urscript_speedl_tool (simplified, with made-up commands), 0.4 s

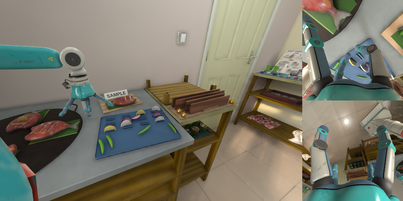R 435 -90 -163, 0 100 0, -77 0 64, 126, tips 0 -73 123, 72 0 123, 0 72 123, -72 0 123. L -263 257 399, -1 100 1, -38 -1 92, 18, tips 0 16 123, 94 0 110, 0 -16 124, -96 0 108. Base. Head 40 27. Camera 333, 0 45 89, 100 0 0

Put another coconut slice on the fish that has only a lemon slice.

right: speedl(in_tool([-0.001, 0.000, 0.000, 0.00, 0.00, 0.00]), a=5)
right: rq_move(0)
right: set_thumb([0.000, 0.000, 0.000])
right: set_index([0.000, 0.000, 0.000])
right: set_middle([0.000, 0.000, 0.000])
right: set_ring([0.000, 0.000, 0.000])
left: speedl(in_tool([-0.239, -0.108, 0.006, 0.00, 0.01, -0.18]), a=5)
left: rq_move(218)
left: set_thumb([0.000, 0.000, 0.000])
left: set_index([0.002, 0.000, -0.002])
left: set_middle([0.000, 0.000, 0.000])
left: set_ring([0.000, 0.000, 0.000])
set_base([0.000, 0.000, 0.000])
set_head([0.00, 0.00])
